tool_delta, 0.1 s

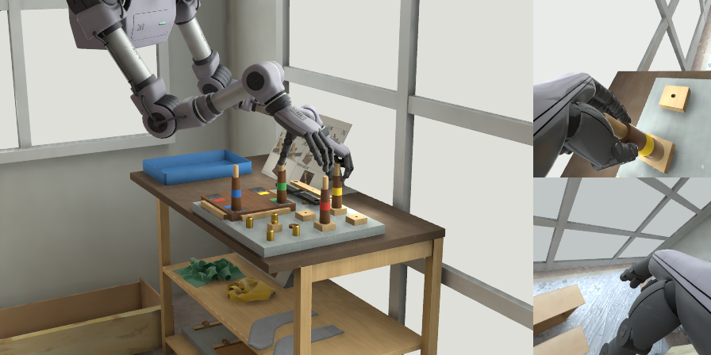R 89 481 1869, 0 100 0, 94 0 -35, 96, tips 15 -12 123, 26 105 124, 5 106 125, -16 106 122, -40 102 103. L 230 719 2602, 0 100 0, -98 0 19, 23, tips 15 -27 125, 22 -66 126, 5 -64 126, -11 -40 66, -27 -38 59. Base. Camera 1716, 0 27 96, 100 0 0

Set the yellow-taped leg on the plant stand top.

R500500500 L500500500500500500483t502483494i499508497m500507496r500500497l500500498
